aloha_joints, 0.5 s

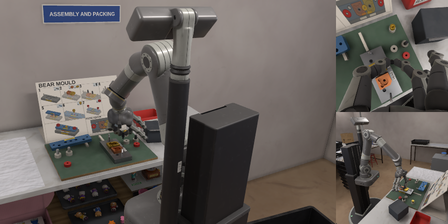R joints -48 10 -54 124 -33 35 135, 559 -115 99, 34 -36 -87, -64 -77 6, 5, tips 0 -15 175, 30 100 174, 0 13 177, -30 104 172. Torso joints 596. Base. Camera -639 730 812, 67 -63 -38, -66 -75 6
[-0.842, 0.168, -0.942, 2.167, -0.571, 0.607, 2.349, 0.04, 0.000, -0.015, 0.175, 0.030, 0.100, 0.174, 0.000, 0.013, 0.177, -0.030, 0.104, 0.172, 0.596, 0.000, 0.000, 0.000]

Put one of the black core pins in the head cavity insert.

[-0.951, -0.054, -0.913, 2.350, -0.852, 0.554, 2.433, 0.00, 0.000, 0.004, 0.166, 0.030, 0.094, 0.176, 0.000, -0.016, 0.161, -0.030, 0.099, 0.175, 0.596, 0.000, 0.000, 0.000]
